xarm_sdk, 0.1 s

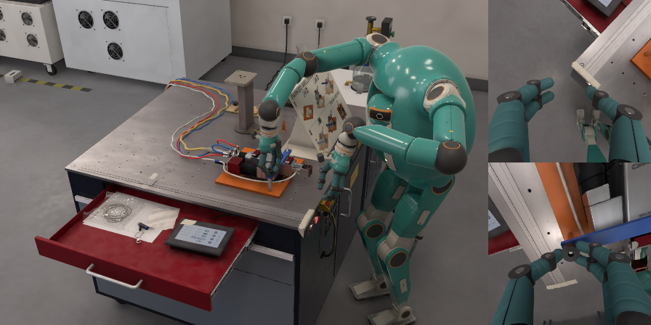R 567 44 907, -1 2 -100, -83 -56 -1, 16, tips 0 -17 144, 12 17 145, -12 15 146. L 456 273 944, 37 1 -93, 0 -100 -1, 47, tips 0 33 146, 12 -32 146, -12 -31 146. Base. Camera 1083 1636 2002, -22 -82 -54, -96 27 -3
right.set_servo_cartesian([566.9, 43.5, 907.0, -179.7, 1.0, -55.7])
right.set_gripper_position(105)
right.move_thumb(0.0, -16.9, 144.4)
right.move_index(11.5, 16.9, 145.4)
right.move_middle(-11.5, 14.6, 145.9)
left.set_servo_cartesian([456.1, 273.2, 944.3, -179.6, -22.0, -0.2])
left.set_gripper_position(319)
left.move_thumb(0.0, 33.0, 145.6)
left.move_index(11.5, -31.5, 146.5)
left.move_middle(-11.5, -31.4, 146.3)
base.move(0.0, 0.0, 0.0)

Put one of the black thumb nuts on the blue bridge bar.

right.set_servo_cartesian([567.5, 42.3, 907.0, -180.1, 1.3, -80.7])
right.set_gripper_position(3)
right.move_thumb(0.0, -0.9, 138.4)
right.move_index(11.5, 1.9, 140.4)
right.move_middle(-11.5, 2.6, 140.9)
left.set_servo_cartesian([456.3, 273.3, 944.4, -179.6, -22.0, -0.2])
left.move_thumb(0.0, 32.9, 145.2)
left.move_index(11.5, -31.1, 146.5)
left.move_middle(-11.5, -31.3, 146.3)
base.move(0.0, 0.1, 0.0)
